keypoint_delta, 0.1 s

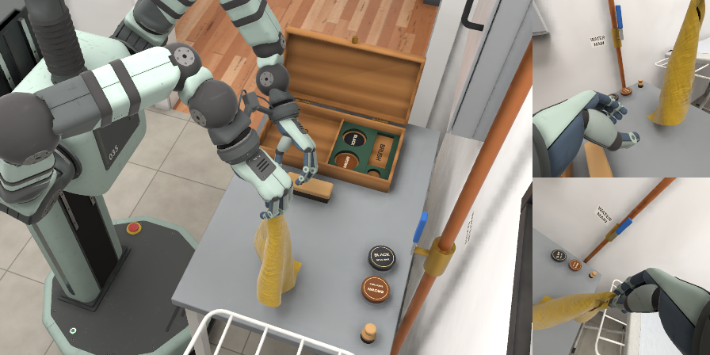R 14 748 538, 0 100 -1, 80 -1 -60, 0, tips 14 35 106, 18 49 105, 4 45 107, -11 40 103. L 54 914 730, -27 76 -59, -89 5 46, 35, tips 12 -16 105, 18 -63 105, 3 -63 105, -11 -64 102. Base. Camera 1049, 1 78 62, 100 -1 0

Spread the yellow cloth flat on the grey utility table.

R501478492500499500500499500t500514495i500495498m500494497r500500500 L500513493488463463501467469t500500500i500500500m500500500r500500500 B500500500
